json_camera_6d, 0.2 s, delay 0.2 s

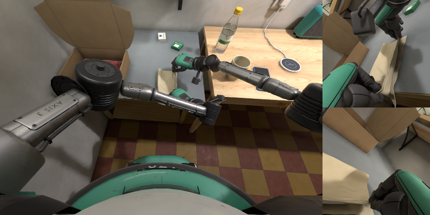R 79 -205 681, -25 14 96, -80 -59 -12, 0, tips 13 46 124, 21 53 126, 3 53 126, -13 52 122, -28 53 109. L 62 -27 591, -28 26 93, 51 86 -9, 0, tips 16 -42 125, 23 -53 127, 5 -49 125, -13 -51 122, -28 -53 110. Base. Head 0 55. Camera 543, 0 -46 -89
{"right": {"position": [0.079, -0.205, 0.681], "rotation": [-0.545, 0.797, -0.260, -0.800, -0.587, -0.121], "gripper": 0.000, "thumb": [0.013, 0.046, 0.124], "index": [0.021, 0.053, 0.126], "middle": [0.003, 0.053, 0.126], "ring": [-0.013, 0.052, 0.122], "little": [-0.028, 0.053, 0.109]}, "left": {"position": [0.062, -0.027, 0.591], "rotation": [0.816, -0.447, 0.368, 0.509, 0.857, -0.087], "gripper": 0.000, "thumb": [0.016, -0.042, 0.125], "index": [0.023, -0.053, 0.127], "middle": [0.005, -0.049, 0.125], "ring": [-0.013, -0.051, 0.122], "little": [-0.028, -0.053, 0.110]}, "base": [0.000, 0.000, 0.000], "head": [0.001, 0.959]}

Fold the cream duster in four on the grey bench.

{"right": {"position": [0.080, -0.207, 0.678], "rotation": [-0.545, 0.797, -0.260, -0.801, -0.587, -0.122], "gripper": 0.026, "thumb": [0.015, 0.027, 0.124], "index": [0.021, 0.066, 0.126], "middle": [0.004, 0.065, 0.126], "ring": [-0.013, 0.066, 0.122], "little": [-0.027, 0.068, 0.110]}, "left": {"position": [0.062, -0.028, 0.588], "rotation": [0.815, -0.441, 0.377, 0.506, 0.858, -0.091], "gripper": 0.027, "thumb": [0.015, -0.027, 0.124], "index": [0.021, -0.066, 0.125], "middle": [0.004, -0.066, 0.125], "ring": [-0.012, -0.066, 0.122], "little": [-0.028, -0.068, 0.109]}, "base": [0.000, 0.000, 0.000], "head": [0.001, 0.959]}
